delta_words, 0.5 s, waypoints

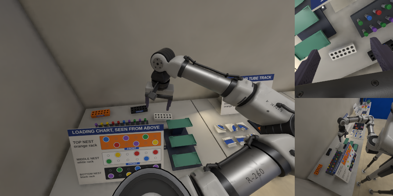R 48 360 338, -1 100 0, -98 -1 18, 86. Base. Camera 1465, 0 67 74, 100 0 0

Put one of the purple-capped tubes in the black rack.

R left 50 down 86 away 37 cw 34 close 58 B500500500
